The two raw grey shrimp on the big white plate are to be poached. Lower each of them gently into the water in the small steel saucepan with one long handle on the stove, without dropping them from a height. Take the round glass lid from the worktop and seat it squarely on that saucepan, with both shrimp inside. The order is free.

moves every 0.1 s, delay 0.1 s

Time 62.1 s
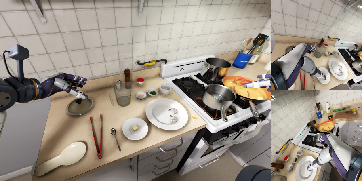C539 R599554330453556568585511551096t515488623i521606624m504606625r487607622l472604602e628588238 L452565335577558528538493408096t515512623i521394624m504394625r487393622l472396602e392602258

hold
Rm500498500
Ri498500500m500481499r500489501l500498501
Ri496500500m500456485r500458494l502476507
Ri495500500m502446462r502437467l506446496
Rm502461457r503451448l507440468
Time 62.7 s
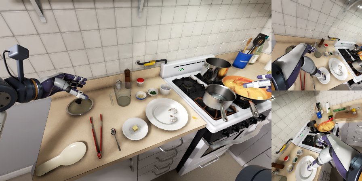C539 R599554330453556568585511551091t515488623i519605624m504582622r487588622l472597606e628588238 L452565335577558528538493408096t515512623i521394624m504394625r487393622l472396602e392602258

Ri498500500m502484471r502479458l505464455
Rl501490466
Rm500499494
Rt500501500i500499500m500500495r500501495l500501495
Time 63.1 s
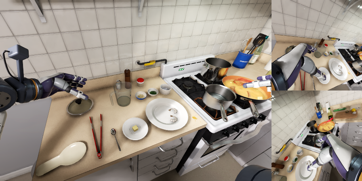C539 R599554330453556568585511551072t515488623i515605624m506544579r490539571l479538566e628588238 L452565335577558528538493408096t515512623i521394624m504394625r487393622l472396602e392602258

R501506499500499499500t500512501i500489501l501501497e496508499
R503516498499497498500t500515501i500487501e490519497
R506530496497494496500t500514501i500485501e482528488
R508542495496491493500t500513500i500486500e476530475
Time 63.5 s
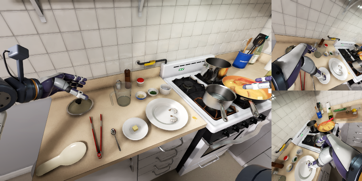C539 R599557330452557567585510552056t515498624i515595625m506544574r490540566l479539560e626591237 L452565335577558528538493408096t515512623i521394624m504394625r487393622l472396602e392602258

R508551495496489491500t500513500i500487500e472528467
R506556497495487490500t500513500i500488500
R502557501495487490500t500511500i500488500
R498557506494487490500t500509500i500488500
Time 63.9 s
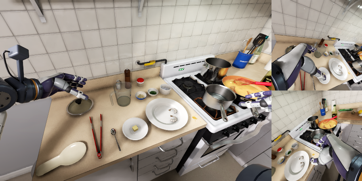C539 R602576328450566556577504564032t515514624i515578625m506544574r490540566l479539560e616603226 L452565335577558528538493408096t515512623i521394624m504394625r487393622l472396602e392602259

R492555512494487490500t500509500i500495500
R488553518495487490500t500502500i500496500
R482550523495487490500t500504500
R478546527495488490500t500503499i500495499
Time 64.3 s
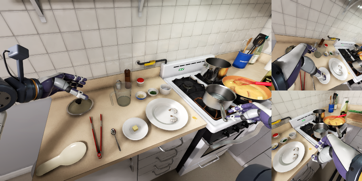C539 R599598331450576541564500577017t515524625i516568625m506544574r490540566l479539560e611607222 L452565335577558528538493408096t515512623i521394624m504394625r487393622l472396602e392602259

R473542531495487490500t501514497i501487497m500500498r500500498l500500498e516495528
R471537534495487490500t500505499i500496499m500500499r500500499l500500499
R469534536495487490500t501509498i501492498m500500498r500500498l500500498
R468532537495488489500t499494502i499508502m500500501r500500501l500500501
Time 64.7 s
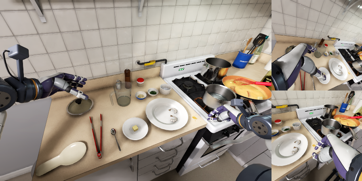C539 R590616343455585527549498587003t516533623i516559624m506544573r490540565l479539559e616605232 L452565335577558528538493408096t515512623i521394624m504394625r487393622l472396602e392602259

R467531537495488490500
R468530537495488490500m500500502
R473526532496490492500t500497500
R480519524497493494500
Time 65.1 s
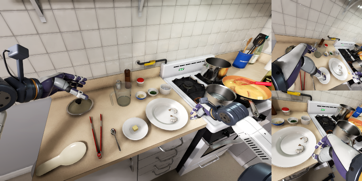C539 R577629357464592513533499594012t515528625i515566625m506544574r490540566l479539559e621602253 L452565335577558528538493408096t515512623i521394624m504394625r487393622l472396602e392602259

R488511514
R494504506500499499500
hold
hold
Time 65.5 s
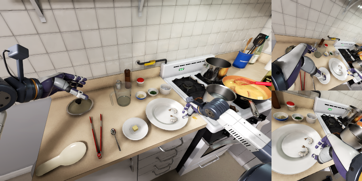C539 R571635363469595508526500596013t515527624i515566626m506544575r490540566l479539560e622601263 L452565335577558528538493408096t515512623i521394624m504394625r487393622l472396602e392601258

hold
R492503500500502500500
R483506500500505500500
R473512500500508500500
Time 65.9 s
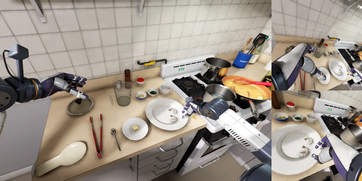C539 R570635363469595509527500596013t515527624i515566626m506544575r490540566l479539560e621601264 L452565335577558528538493408096t515512623i521394624m504394625r487393622l472396602e392602259

R470517500500509500500
R476520500500506500500e483518507
R486521500e489511502
R496519500
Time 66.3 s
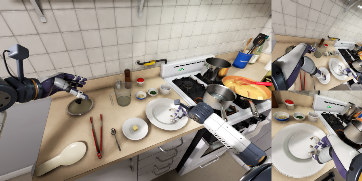C539 R560641363470595512537500593013t515527624i515566626m506544575r490540566l479539560e614609267 L452565335577558528538493408096t515512623i521394624m504394625r487393622l472396602e392602258

R499516499
R500509500
hold
R500501500
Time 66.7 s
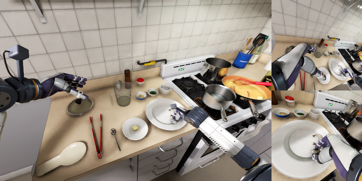C539 R558648363470595512537500593012t516528624i515566626m506544575r490540566l479539560e612612267 L452565335577558528538493408096t515512623i521394624m504394625r487393622l472396602e392602258

hold
hold
R501502501t499502500i500497499
R501503502t499505499i500494498m500500497r500500498l500500498
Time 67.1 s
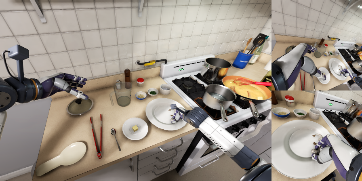C539 R559648363470595512537500593012t516528624i515566626m506544575r490540566l479539560e612612267 L452565335577558528538493408096t515512623i521394624m504394625r487393622l472396602e392602258

Rt500506499i501493499r500500497l501500497
Ri501495499m500500497r500500497
Rt499505499m500500497r500500497l501501497
R501501501t499505499i500496499m500500497r500500497
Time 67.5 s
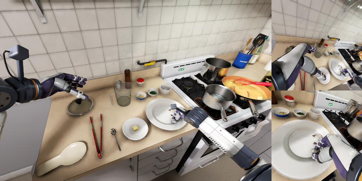C539 R559648364470595512537500593007t516530624i516561624m506544571r490540563l479539557e612612267 L452565335577558528538494408096t515512623i521394624m504394625r487393622l472396602e392602259

R501496501m500500497r500500497l500500498
R501490501t499506499m500500497r500501497l500500498
R501480501t500504499i500497499m500500497
R502471501t500502500i500498500l500501499
